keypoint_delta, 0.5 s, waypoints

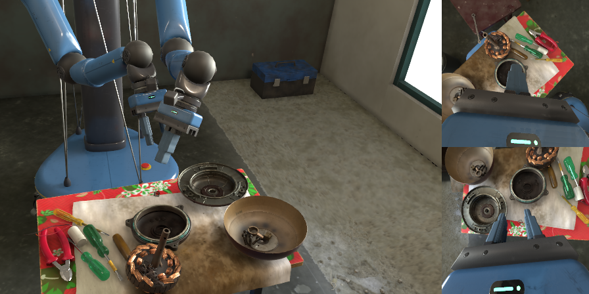R -112 641 1015, 30 82 -49, -85 0 -52, 38. L -86 598 868, -32 82 -48, -83 0 55, 0. Camera 834, 4 54 84, 100 -8 0

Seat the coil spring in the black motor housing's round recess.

R500617500 L500617501496501502503501497
